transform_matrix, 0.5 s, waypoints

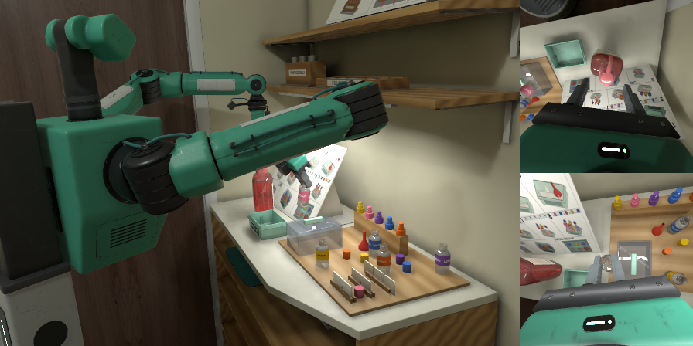R 624 -143 996, 57 -4 -82, -25 -96 -13, 18. L 715 140 1074, 1 0 -100, 71 71 1, 64. Base. Camera -316 -936 1347, 67 70 -25, 71 -70 -6
right matrix: 0.783 -0.250 0.570 0.624 -0.281 -0.959 -0.035 -0.143 0.556 -0.132 -0.821 0.996; gripper: 0.018
left matrix: -0.705 0.709 0.006 0.715 0.709 0.705 0.003 0.140 -0.002 0.006 -1.000 1.074; gripper: 0.064
base: 0.000 0.000 0.000

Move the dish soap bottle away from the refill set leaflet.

right matrix: 0.686 -0.442 0.578 0.614 -0.382 -0.895 -0.231 -0.323 0.619 -0.063 -0.783 0.991; gripper: 0.011
left matrix: -0.706 0.709 0.006 0.715 0.709 0.706 0.003 0.140 -0.002 0.006 -1.000 1.074
